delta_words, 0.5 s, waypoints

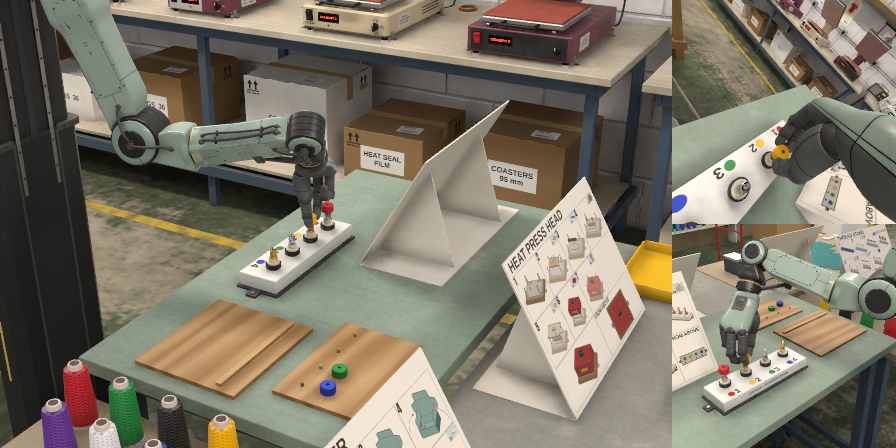R -71 889 1887, -1 100 -1, 14 1 99, 20, tips 19 37 148, 31 76 150, 8 76 150, -13 48 75. Base. Camera 988, -1 43 90, 100 2 0

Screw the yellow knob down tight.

R left 2 cw 47 tipright 1 close 15t502511497i499494498m500494497r500501494 B500500500
